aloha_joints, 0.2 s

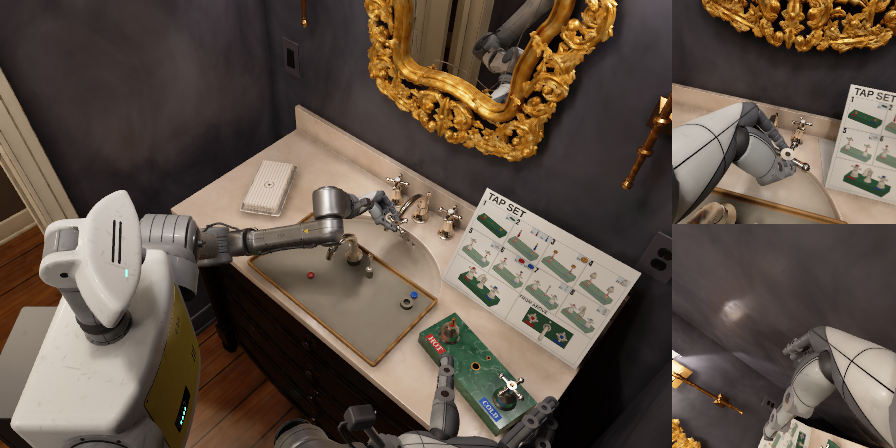R joints 60 33 -2 139 36 -101 122, 583 -144 687, 50 85 -13, 86 -51 -3, 104, tips 9 -10 133, 25 112 135, 7 113 135, -11 113 131. L joints -6 38 9 119 7 -70 97, 551 562 193, 65 -19 -73, -29 -96 -1, 7, tips 16 -35 134, 16 -67 135, 7 -48 68, -11 -47 60. Torso joints 920. Base. Camera 402 -435 1288, -1 67 -74, 100 0 -1
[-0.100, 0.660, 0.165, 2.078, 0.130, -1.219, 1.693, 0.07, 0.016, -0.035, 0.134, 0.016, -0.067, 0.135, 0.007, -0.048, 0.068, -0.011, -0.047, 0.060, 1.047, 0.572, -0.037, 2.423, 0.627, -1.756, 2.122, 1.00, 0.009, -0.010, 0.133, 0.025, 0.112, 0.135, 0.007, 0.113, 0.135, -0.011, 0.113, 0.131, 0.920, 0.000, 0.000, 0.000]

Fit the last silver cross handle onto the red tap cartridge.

[0.007, 0.611, 0.065, 2.053, 0.032, -1.294, 1.736, 0.00, 0.017, -0.053, 0.128, 0.020, -0.049, 0.129, 0.007, -0.048, 0.068, -0.011, -0.047, 0.060, 1.047, 0.572, -0.036, 2.424, 0.628, -1.756, 2.121, 1.00, 0.009, -0.010, 0.133, 0.025, 0.112, 0.135, 0.007, 0.113, 0.135, -0.011, 0.113, 0.131, 0.920, 0.000, 0.000, 0.000]
